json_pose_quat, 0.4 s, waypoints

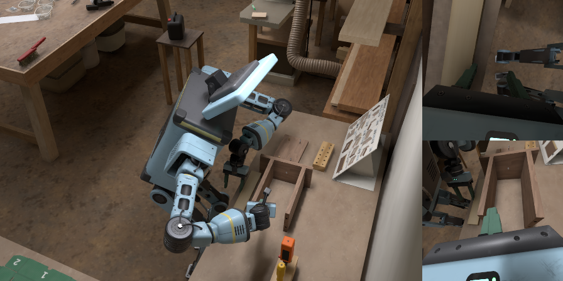R 340 -263 953, -1 82 -57, 100 2 0, 0. L 191 -66 796, -8 -36 -93, -97 23 0, 66. Base. Camera 393 -1357 2312, -16 72 -68, 98 18 -5
{"right": {"position": [0.340, -0.263, 0.953], "rotation": [0.328, -0.622, -0.633, -0.324], "gripper": 0.000}, "left": {"position": [0.191, -0.066, 0.796], "rotation": [0.145, 0.608, -0.772, 0.117], "gripper": 0.066}, "base": [0.000, 0.000, 0.000]}

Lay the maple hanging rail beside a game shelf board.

{"right": {"position": [0.341, -0.263, 0.953]}, "left": {"position": [0.225, -0.075, 0.797]}}
